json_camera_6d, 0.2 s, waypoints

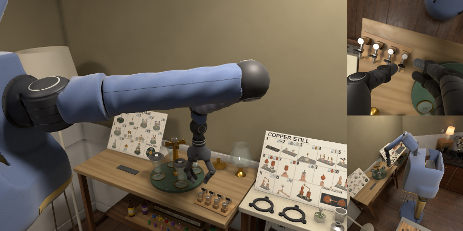R 122 295 1375, 5 94 34, -92 -9 38, 30, tips 0 -27 176, 15 26 178, -15 26 178. Base. Camera 891, -6 -93 -35
{"arm": {"position": [0.122, 0.295, 1.375], "rotation": [-0.388, 0.336, -0.858, -0.920, -0.088, 0.382], "gripper": 0.030, "thumb": [0.000, -0.027, 0.176], "index": [0.015, 0.026, 0.178], "middle": [-0.015, 0.026, 0.178]}, "base": [0.000, 0.000, 0.000]}

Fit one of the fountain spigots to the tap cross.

{"arm": {"position": [0.125, 0.324, 1.378], "rotation": [-0.273, 0.351, -0.896, -0.961, -0.047, 0.274], "gripper": 0.030, "thumb": [0.000, -0.027, 0.176], "index": [0.015, 0.026, 0.178], "middle": [-0.015, 0.026, 0.178]}, "base": [0.000, 0.000, 0.000]}
